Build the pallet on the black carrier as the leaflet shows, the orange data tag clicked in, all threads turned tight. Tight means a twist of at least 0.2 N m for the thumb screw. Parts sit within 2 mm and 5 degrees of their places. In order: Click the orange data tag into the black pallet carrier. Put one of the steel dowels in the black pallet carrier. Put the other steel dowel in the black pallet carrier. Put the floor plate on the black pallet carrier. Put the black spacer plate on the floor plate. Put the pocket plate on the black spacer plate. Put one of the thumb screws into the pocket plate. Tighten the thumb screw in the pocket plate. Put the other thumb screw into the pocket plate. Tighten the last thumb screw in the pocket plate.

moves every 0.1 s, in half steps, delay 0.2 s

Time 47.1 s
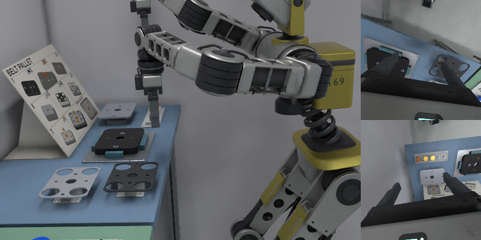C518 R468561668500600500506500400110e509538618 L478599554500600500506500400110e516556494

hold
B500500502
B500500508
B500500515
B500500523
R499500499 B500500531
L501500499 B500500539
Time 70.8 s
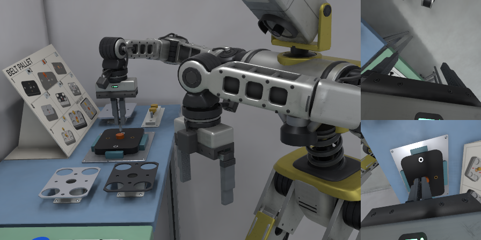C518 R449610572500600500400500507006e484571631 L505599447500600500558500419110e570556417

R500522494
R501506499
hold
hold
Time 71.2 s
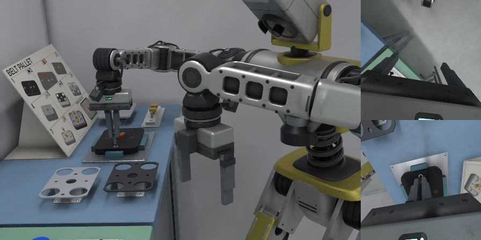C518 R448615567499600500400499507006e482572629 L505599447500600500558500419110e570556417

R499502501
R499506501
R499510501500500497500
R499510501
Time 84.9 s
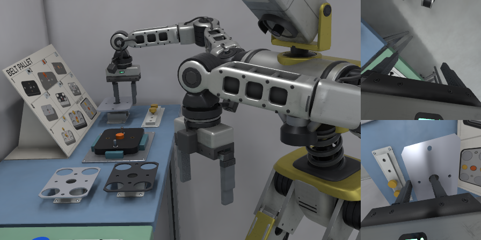C518 R448613648500600501400500508048e520556646 L505599447500600500558500419110e570556417

R516498383e493502499
R518500381e481502497
R516500380e471506496
R516498380e459510492
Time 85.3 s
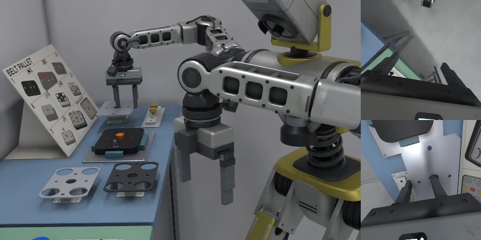C518 R451613624500600501400500508048e519556646 L505599447500600500558500419110e570556417

R518498381e448516489
R516498386
R516500396
R511506421
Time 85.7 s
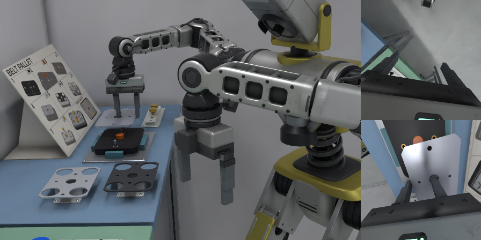C518 R454613601500600501400500508048e512558645 L505599447500600500558500419110e570556417

R507512450
R504510477
hold
R500498500
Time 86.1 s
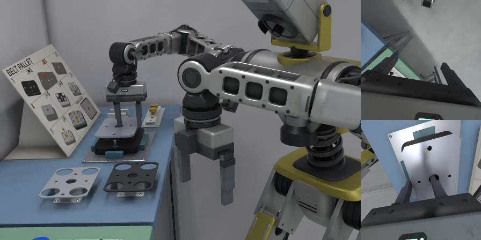C518 R457615583500600501400500507048e500562641 L505599447500600500558500419110e570556417

hold
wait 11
R500500500
R499502501500502500500
R499504501
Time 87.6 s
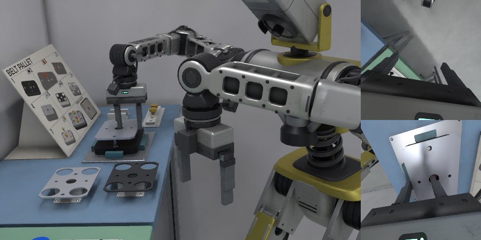C518 R457615583500600500400500507048e500562641 L505599447500600500558500419110e570556417

R500506500
R500508500
R500508500
R500508500
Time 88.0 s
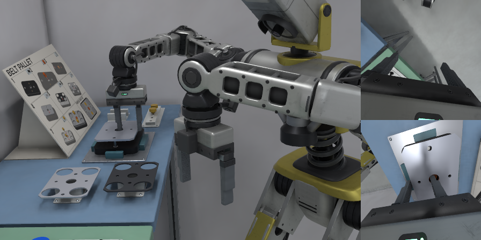C518 R457617583500600500400500508048e500562641 L505599447500600500558500419110e570556417

R500508500
R500506500
hold
hold
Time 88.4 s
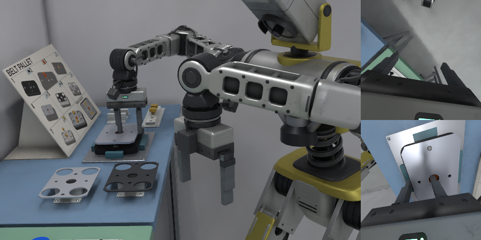C518 R457619583500600500400500508048e500562641 L505599447500600500558500419110e570556417

hold
hold
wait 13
R500498500499500501510
R500498500499500501506
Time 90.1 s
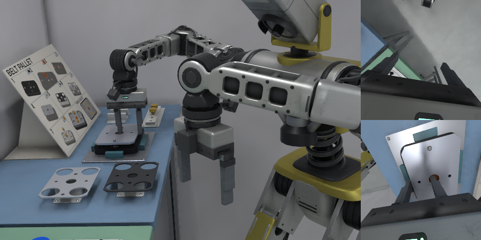C518 R457619583500600500400500508048e500562641 L505599447500600500558500419110e570556417

hold
hold
R500500500
R501484496
R502462489500498500500
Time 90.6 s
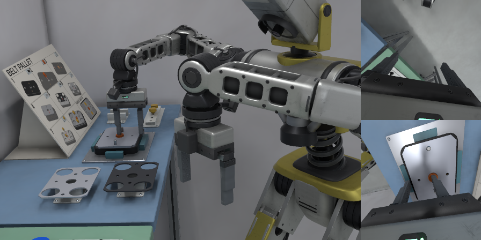C518 R457618583500600500400500508054e500562641 L505599447500600500558500419110e570556417

R503462457500480500500
R507476420500460500540
R510492393500446500540
R512500385500442500540
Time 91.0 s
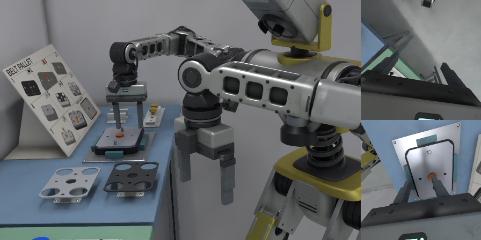C518 R457612577500600500400500498054e492566637 L505599447500600500558500419110e570556417

R512502382500442500515
R513504380500442500500e415550391
R515504379500442500500e427522386
R513504380500442500500e440492390
